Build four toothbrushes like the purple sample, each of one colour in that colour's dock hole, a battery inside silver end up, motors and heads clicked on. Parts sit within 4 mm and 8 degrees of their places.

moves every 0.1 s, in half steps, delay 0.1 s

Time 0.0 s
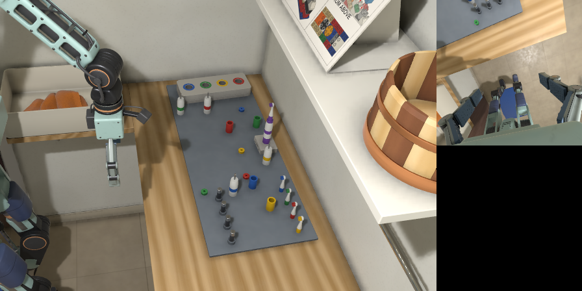C543 R450715462501600500513499401138e380593473

hold
B504499501
B514497503
B528494507
B540491510
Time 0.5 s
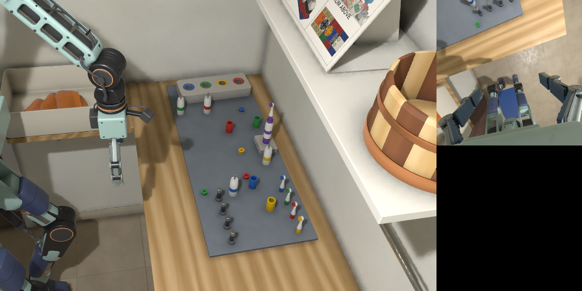C543 R456715462501600500514499401138e386593473

B550488512
B557487513
B560487514
B558487514
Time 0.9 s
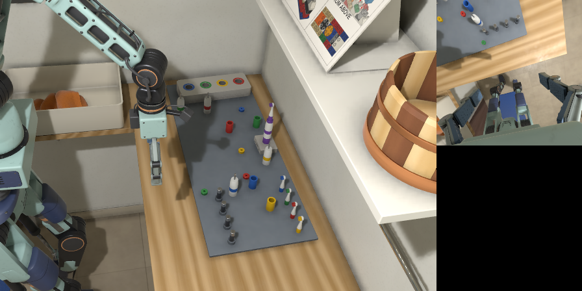C543 R481715464501600500518499402138e411593472

B554488513
B547490511
B536492509
B523494506
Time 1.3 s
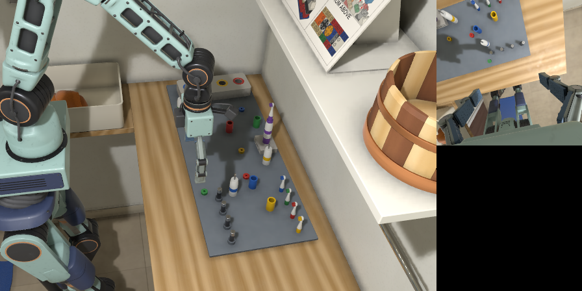C543 R503716468500600499521499402138e432593473

B510497503
hold
hold
hold
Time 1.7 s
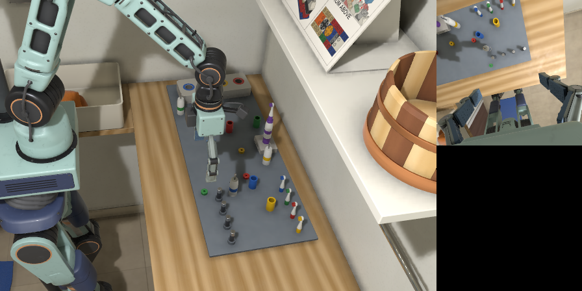C543 R505715468501600500522499402138e435593473

hold
hold
hold
R508502507
R515508513500500500493
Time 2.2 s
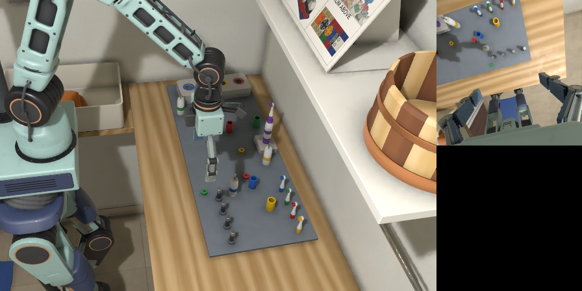C543 R505715468501600500522499402138e435593473

R530520525
R540532535500500500460
R553546545500500500460
R559560550500500500460
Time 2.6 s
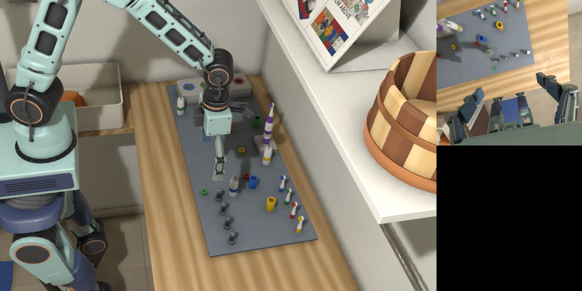C543 R511719473500600500522499402125e442596474

R562568554500500500460
R562572554500500497460
R560572552500500497460
R560572552500500497466
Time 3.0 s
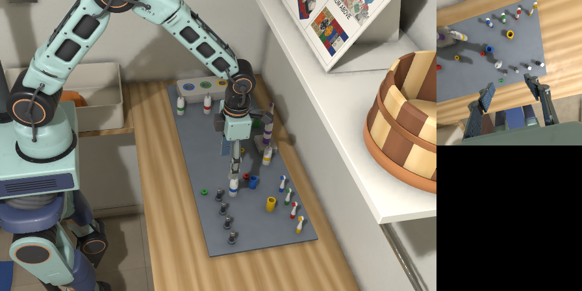C543 R526735485500600499522499402064e463609479

R562574554
R559570550
R551562544
R543554535
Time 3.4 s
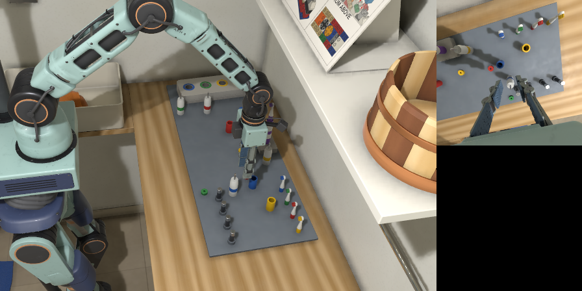C543 R538749495500600499522499402037e474621484

R528540524
R513528510
R504516502
hold
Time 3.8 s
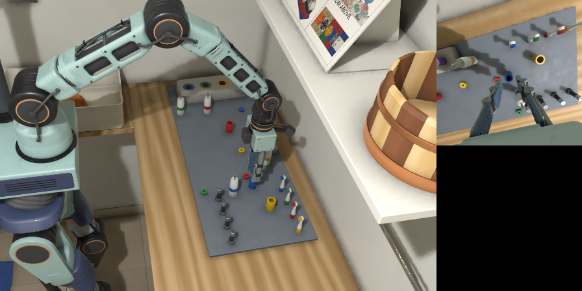C543 R545759501500600499522499402037e481631488

hold
R500500500
hold
hold
R503508500
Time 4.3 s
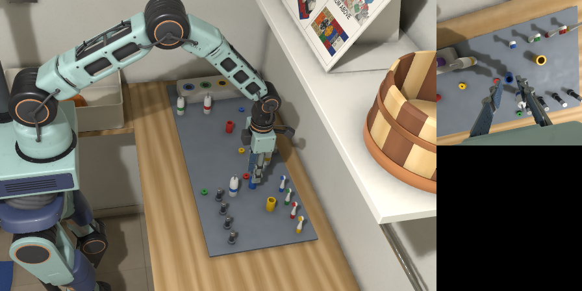C543 R545760501501600499522499402037e481631488

R504516502
R504524502500498500500
R503524500
R500518500
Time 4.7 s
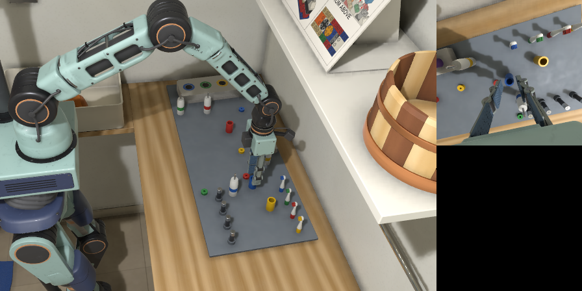C543 R545763501501600499523499403037e483634488

R500508500
R500502500
R500500500502500499480
hold
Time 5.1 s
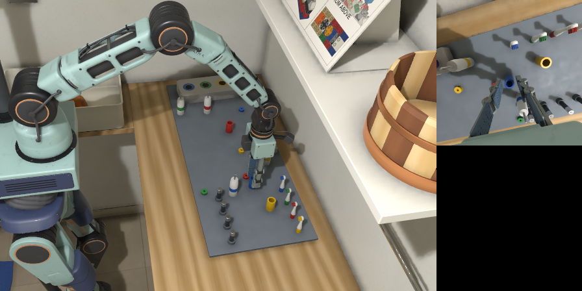C543 R545765501501600500523499403037e483635488

hold
hold
hold
hold
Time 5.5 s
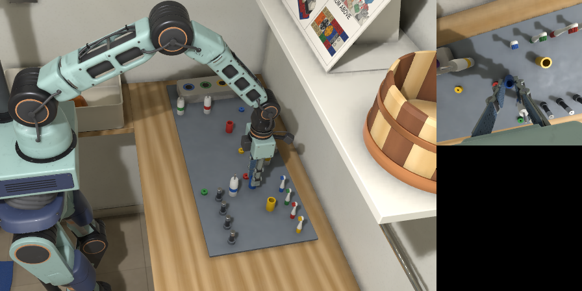C543 R545765501501600500523500403024e483634488

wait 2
R500490500
R500478503
R494460512
R487448525
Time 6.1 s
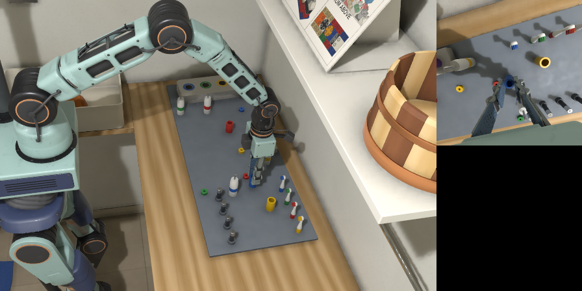C543 R545762502502600500523500403023e481631488

R477444548
R465448570
R456458584
R454464591
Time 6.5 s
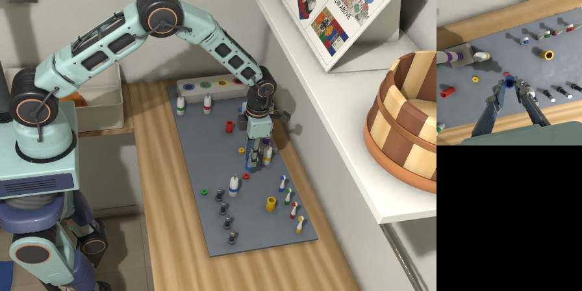C543 R540750514502600500523500403023e474623495

R452472595
R452476595
R452480595
R452482595
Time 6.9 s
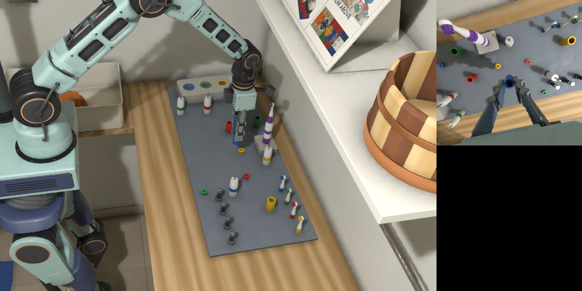C543 R531745532502600500522500403023e468619502

R452484598
R452486598
R453488597
R452488595
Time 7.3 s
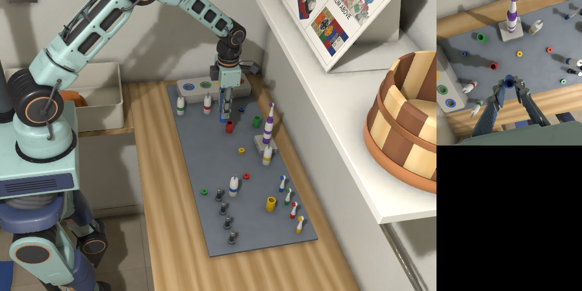C543 R520741553502600500523500403023e462619513

R451490596
R451494596
R452498598500500500500
R452500598
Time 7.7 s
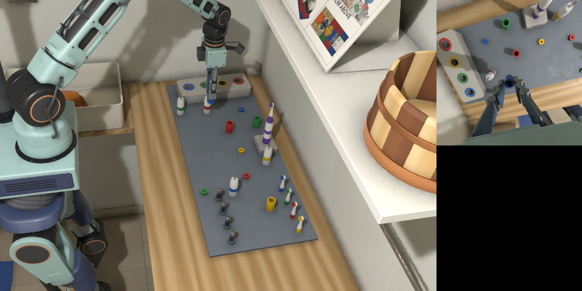C543 R508739577502600500522500403023e456622526

R452504598
R453510597501500502500
R454520594
R456530587
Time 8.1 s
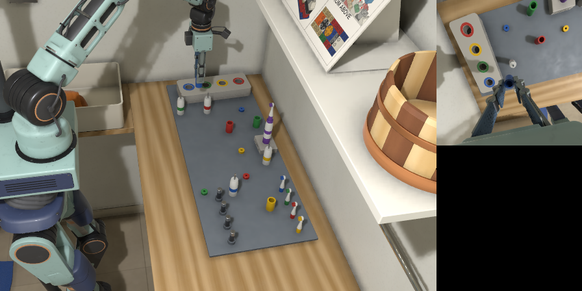C543 R498740599501600499522499403023e452632538

R466542567
R477548546
R488544524
R496532511
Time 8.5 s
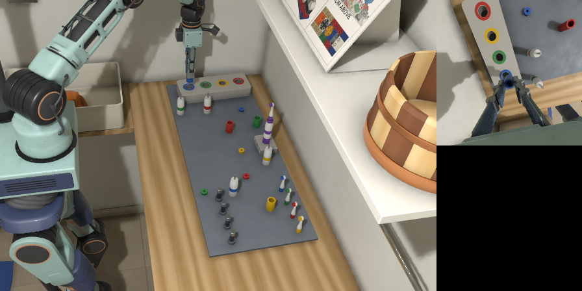C543 R492750612501600500522499403023e450642545

R500520503
R501508502
R500504500
hold
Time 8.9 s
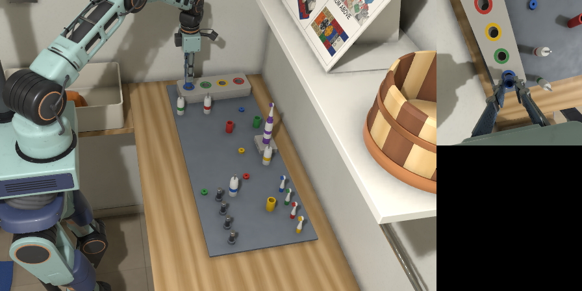C543 R491753613501600500522500403023e450644546

hold
hold
R500502500
R501506502500500497500
R502510503
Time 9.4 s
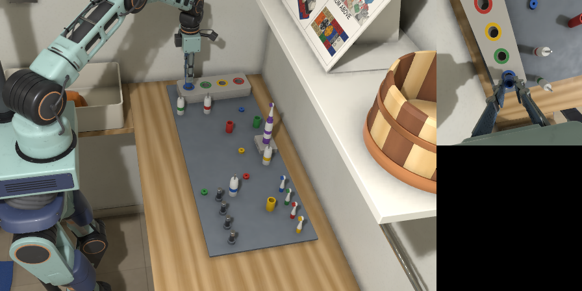C543 R491754613502600500522500403023e450644546

R500510503
R500510500
R500510500
R500510500
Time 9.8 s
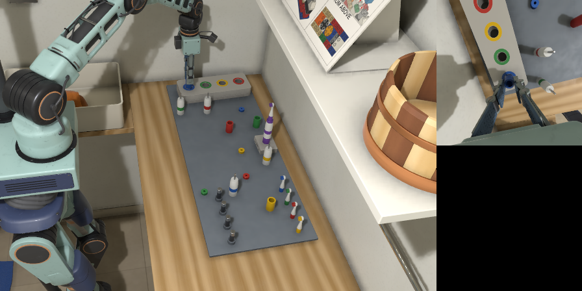C543 R492756613502600500522500403023e450645547

R500510500
R500512500
R500512500
R500512500
